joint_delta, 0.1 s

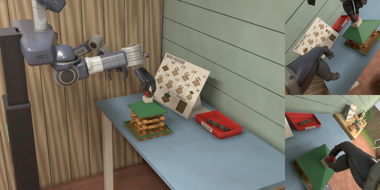R joints 6 99 -106 75 75 -102 131, 537 -78 216, 0 0 -100, 43 -90 0, 19, tips 16 30 124, 24 63 125, 6 65 125, -10 43 56, -22 42 51. L joints 56 58 -71 119 50 -87 27, 456 164 226, 0 0 -100, -94 35 0, 60, tips 15 -9 124, 24 -84 126, 6 -85 126, -10 -40 66, -21 -39 59. Torso joints 600. Base. Camera -253 -1771 1021, 37 84 -40, 91 -41 1

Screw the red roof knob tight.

R454496476409572451594485t501526490i498489496m499486494r500500500l500500500 L502497496502496502500500t500501500i500500500m500499500r500500500l500500500 T502 B500500500
